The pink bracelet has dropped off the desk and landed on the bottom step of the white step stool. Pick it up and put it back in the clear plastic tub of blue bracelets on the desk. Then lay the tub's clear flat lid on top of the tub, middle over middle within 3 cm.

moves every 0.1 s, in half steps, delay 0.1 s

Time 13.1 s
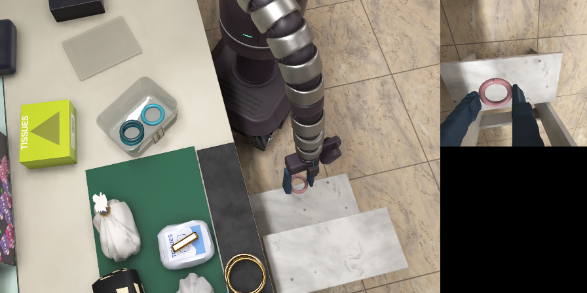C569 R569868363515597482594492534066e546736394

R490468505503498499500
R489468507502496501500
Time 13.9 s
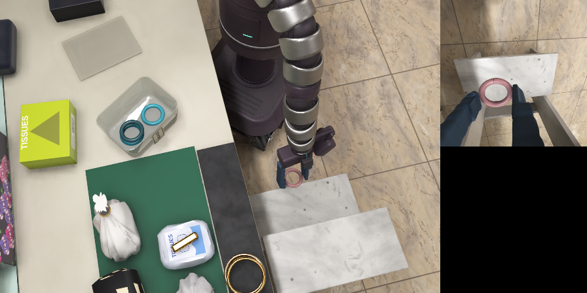C569 R563854364517597482593491536066e546722401

R492458518501492504500
R481444525501490504500
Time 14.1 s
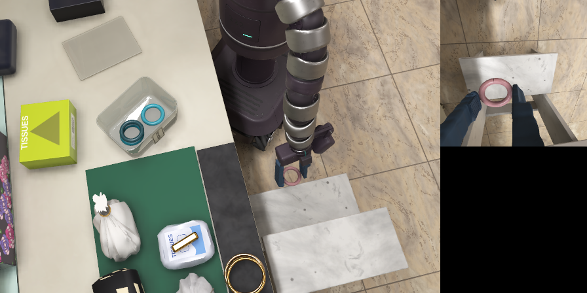C569 R561849364516597482593491537066e549718402

R470420528501488504500
R463408536502484507500e539420517
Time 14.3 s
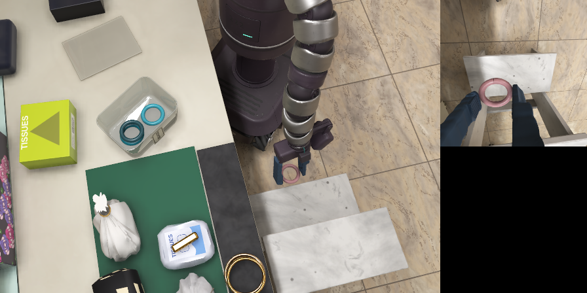C569 R559842364517597481592491538066e552713405

R463406536503484509500e523410501
R463396523504492506500
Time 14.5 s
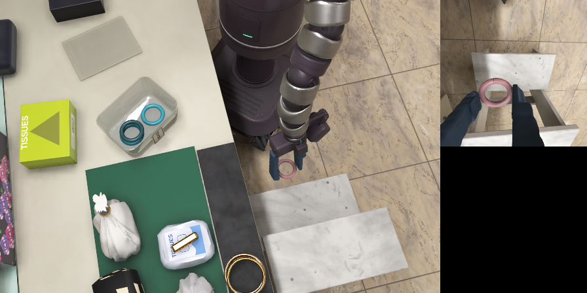C569 R554832367516597480590494544066e557705409

R464402526505492504500
R460400525501492503500
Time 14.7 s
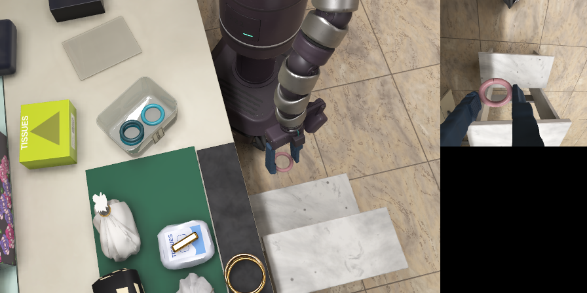C569 R550821369515597481588495546066e557695409

R457400521501492503500
R455404521503492503500
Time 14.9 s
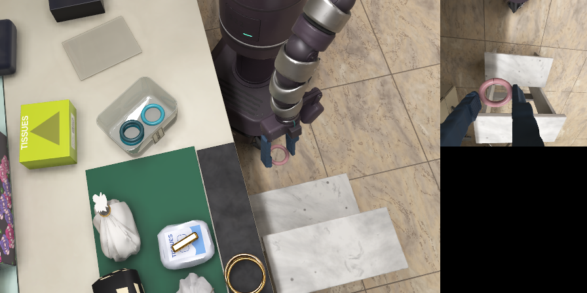C569 R546810371515597481587497549066e558687414

R451402521501492503500e459408514
R447404520501492503500e450408511
